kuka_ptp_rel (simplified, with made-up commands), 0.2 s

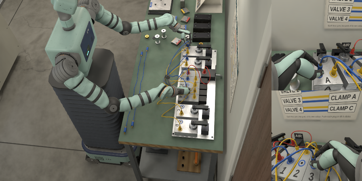R joints 38 15 -33 64 44 -37 65, 599 -27 82, 12 70 -71, 98 -18 0, 3, tips 13 28 104, 13 49 106, 6 37 55. L joints 26 17 21 64 69 -66 20, 583 326 81, 21 -67 -71, -95 -30 0, 3, tips 14 -28 104, 13 -51 106, 6 -37 56. Torso joints 384. Base. Camera 687 -1132 1615, -20 56 -80, 98 16 -13

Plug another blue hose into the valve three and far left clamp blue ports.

R: GRIP(0.4)
R: SET_thumb({thumb_x 2.0, thumb_y 14.0, thumb_z -6.3})
R: SET_index({index_x 3.0, index_y -12.6, index_z -7.1})
R: SET_middle({middle_x 0.1, middle_y 0.1, middle_z -1.4})
L: PTP_REL {A1 0.16, A2 0.28, A3 0.15, A4 -0.52, A5 0.34, A6 0.00, A7 -0.41}
L: GRIP(0.0)
L: SET_thumb({thumb_x 1.1, thumb_y -10.1, thumb_z -3.9})
L: SET_index({index_x 2.0, index_y 10.8, index_z -4.8})
